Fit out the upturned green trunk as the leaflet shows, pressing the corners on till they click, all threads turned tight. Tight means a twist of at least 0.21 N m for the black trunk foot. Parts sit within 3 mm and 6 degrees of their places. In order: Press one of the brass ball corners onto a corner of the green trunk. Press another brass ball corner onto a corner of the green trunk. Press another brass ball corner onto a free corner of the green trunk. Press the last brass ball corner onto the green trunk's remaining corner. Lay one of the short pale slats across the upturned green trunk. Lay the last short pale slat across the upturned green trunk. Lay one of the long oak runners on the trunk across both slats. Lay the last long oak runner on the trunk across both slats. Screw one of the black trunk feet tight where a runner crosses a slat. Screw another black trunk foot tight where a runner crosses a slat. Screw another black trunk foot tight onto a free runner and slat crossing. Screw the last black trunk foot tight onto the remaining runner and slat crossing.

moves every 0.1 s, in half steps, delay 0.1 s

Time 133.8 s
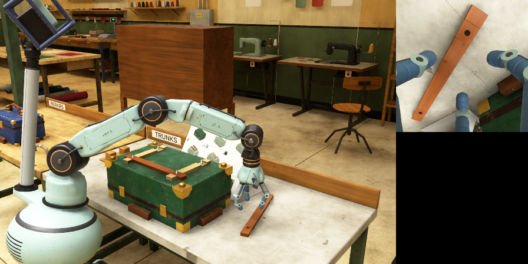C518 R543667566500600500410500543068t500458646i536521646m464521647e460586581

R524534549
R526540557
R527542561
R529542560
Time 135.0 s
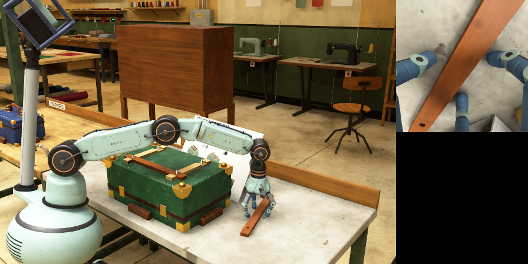C518 R553688588500600500410500543068t500458646i536521646m464521646e469607590

R500502500t500505500i496498500m504497500
hold
R500500500
Rt500504500i496498500m504498500
Rt500504500i496498500m504498500
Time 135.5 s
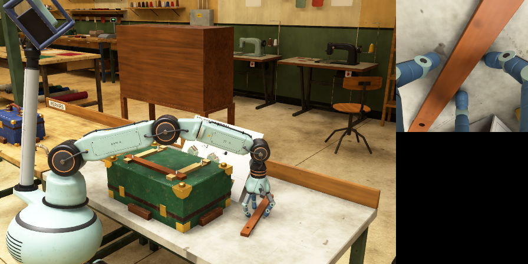C518 R553688588500600500410500543060t500462646i533519646m467519646e469607590

Rt500504500i496498500m504498500
Rt500504500i496498500m504498500
Rt500504500i496498500m504498500
R500500500500498500500t500504500i496498500m504498500
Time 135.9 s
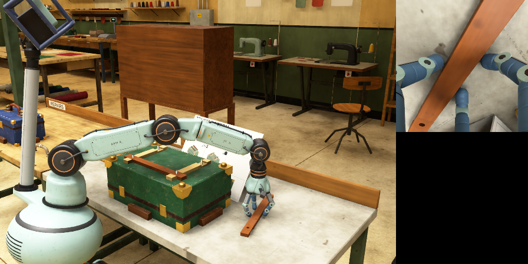C518 R553688588500600500410500543050t500467646i529517646m471517646e469606590

Rt500504500i496498500m504498500
Rt500504500i496498500m504498500
Rt500502500i496498500m504498500
Rt500499500i501500500m504497500
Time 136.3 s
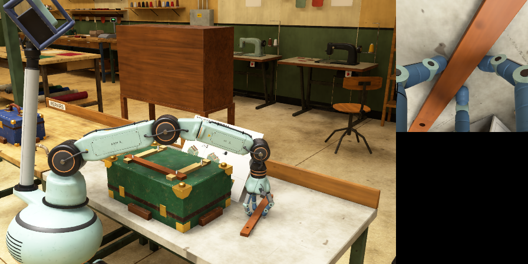C518 R553687588500600500409500542041t500471647i524515647m476515647e469606590

Rm504497500
Rm504497500
Rt500504499i497498499m502498499
Rt500508498i492495497m505496497
Rt500511497i488493496m509494496
Rm509493496
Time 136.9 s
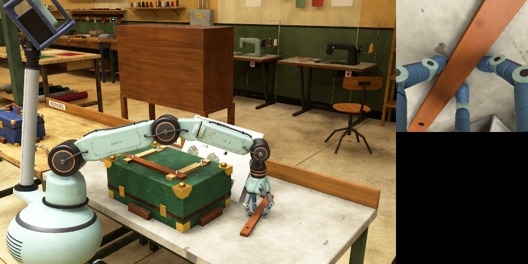C518 R553688588500600500409500542036t500471647i522514645m480513646e469606590

R500496500498502501500t500510497i494494498
R500476500498504501500i498494499m504493498
R500450500500508500500i499494499
R498426501500518500500i499493499m502492498
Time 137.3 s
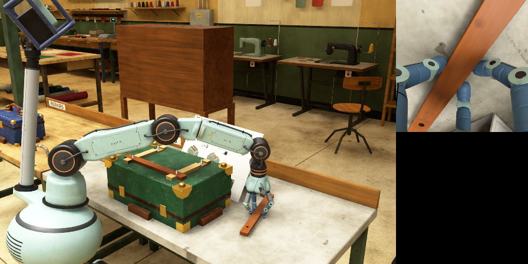C518 R553685588500600500410500544031t500471647i517513645m483513645e469606590

R498414501500528500500
R495410504500532500500
R491414505500534500500
R488416508500536500500i499493498m501491498
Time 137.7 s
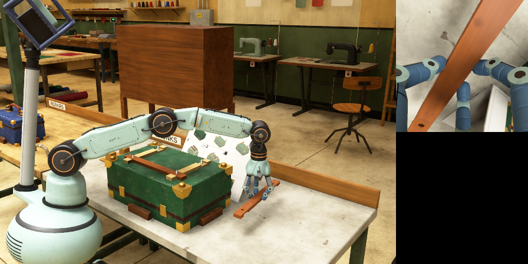C518 R553668589500600500420500560032t500471647i518512645m483512645e466598590

R484418509500536500500
R478418510500534500500
R473420514501534502500t500511496i501493499m501492498
R467422517501536502500
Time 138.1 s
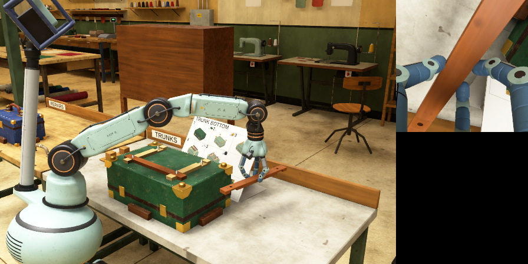C518 R548647591501600500441500581031t500470647i518512645m483511645e461586592

R462428521500536500500
R455432525500534500500
R449438526499534502500i494496497m506495496
R442448530499534502500
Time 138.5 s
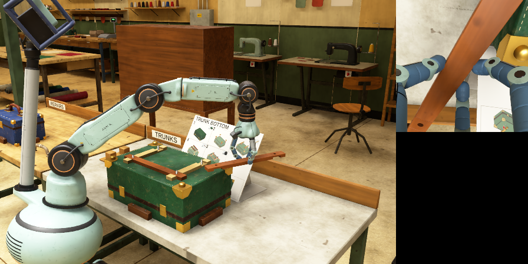C518 R539631596501600500466500594032t500470647i518511645m483511645e451573595

R437456534500534500500
R431464536500534500500
R427472537501536502500
R428484539501536502500i497494498m503494498
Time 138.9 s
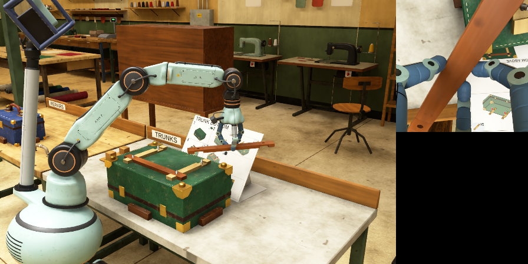C518 R524623603501600500492500600029t500471647i516512644m485512644e436558599

R426492539500534500500
R424500540500534500500
R426504539501534502500
R426510539501534502500
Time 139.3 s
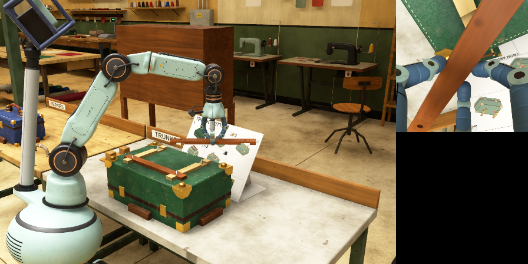C518 R510622611501600500516500599029t500471647i516512644m485512644e424551602

R428516539501536502500
R428520539501536502500
R428522539499534502500
R427526537498534501500i498493498m502493498
